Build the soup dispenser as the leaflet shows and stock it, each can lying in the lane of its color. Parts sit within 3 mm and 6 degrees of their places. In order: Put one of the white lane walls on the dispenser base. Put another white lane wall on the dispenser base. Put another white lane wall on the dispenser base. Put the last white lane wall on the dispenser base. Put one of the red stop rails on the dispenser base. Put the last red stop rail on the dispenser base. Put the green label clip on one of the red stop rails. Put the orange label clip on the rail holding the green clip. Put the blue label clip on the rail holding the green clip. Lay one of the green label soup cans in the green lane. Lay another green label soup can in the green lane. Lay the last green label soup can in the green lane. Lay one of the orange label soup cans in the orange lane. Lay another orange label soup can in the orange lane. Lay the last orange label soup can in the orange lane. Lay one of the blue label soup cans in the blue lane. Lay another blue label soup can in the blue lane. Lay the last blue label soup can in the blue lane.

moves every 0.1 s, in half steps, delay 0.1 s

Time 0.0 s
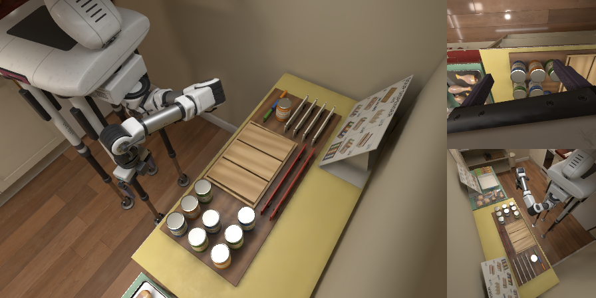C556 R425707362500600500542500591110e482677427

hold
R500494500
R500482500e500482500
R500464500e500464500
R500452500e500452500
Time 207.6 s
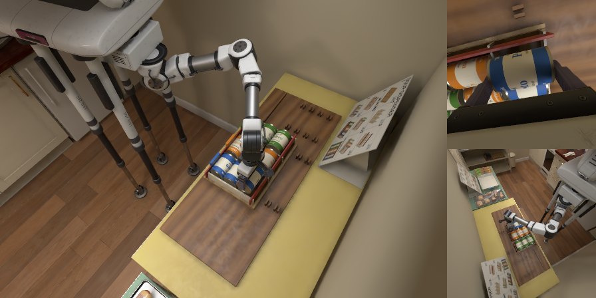C556 R515747381499600500443499418101e512677472

R498540501
R497530499
R500518500
R500506500
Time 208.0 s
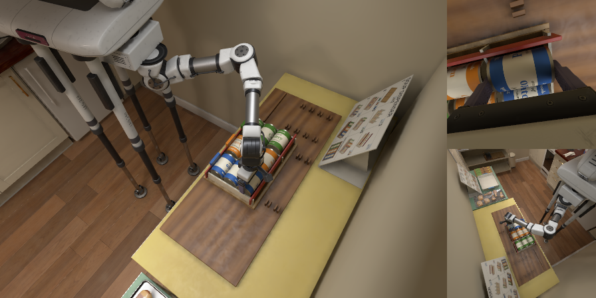C556 R515754381500600500442500418101e513680471

R500500500
hold
hold
R500500500500500500510
R500500500500500500504
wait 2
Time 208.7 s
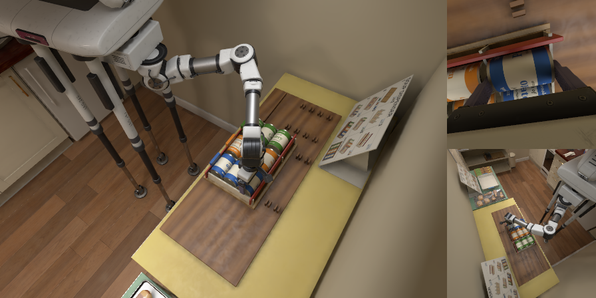C556 R515755381500600500442499418109e513680471

hold
hold
hold
hold
R500482500
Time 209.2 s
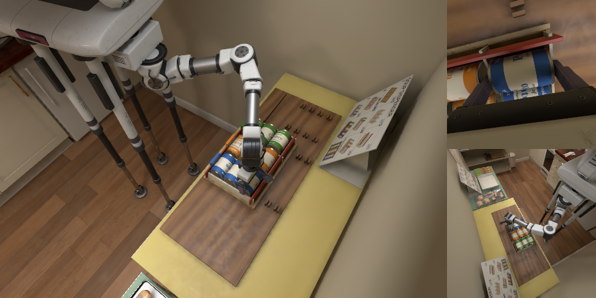C556 R515755381500600500442500418105e513680471

R498462501
R493438504
R489424509
R481416515
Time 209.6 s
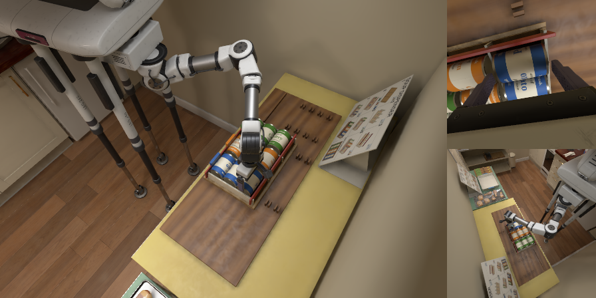C556 R513743382500600499442499418105e511674473

R473420522
R472436520e494482519
R480456513e502508512
R489480506e505514504
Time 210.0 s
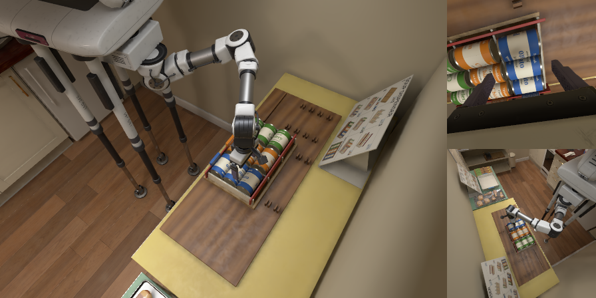C556 R508729386500600499442499418105e510670477

Re503506501
hold
R500500500
hold
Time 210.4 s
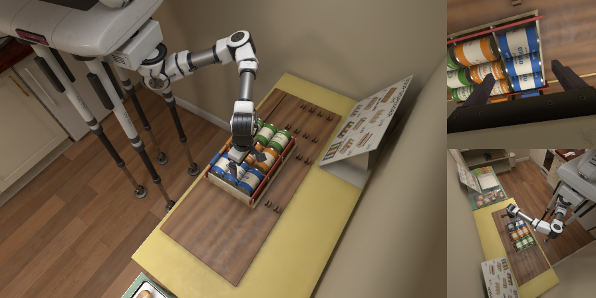C556 R508729386500600500442499418105e511670477

hold
hold
hold
hold
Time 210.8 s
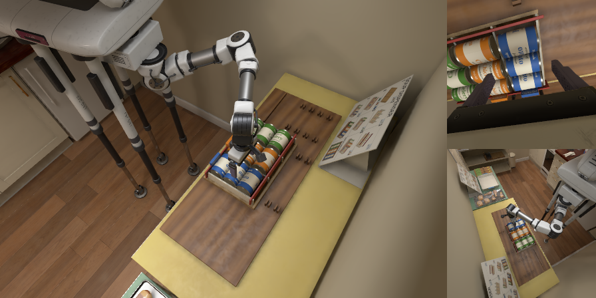C556 R508728386500600500442499418105e511670477

hold
hold
hold
hold
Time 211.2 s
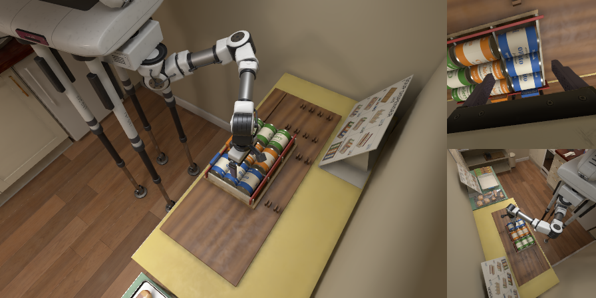C556 R508728386500600500442500418105e511670477

done
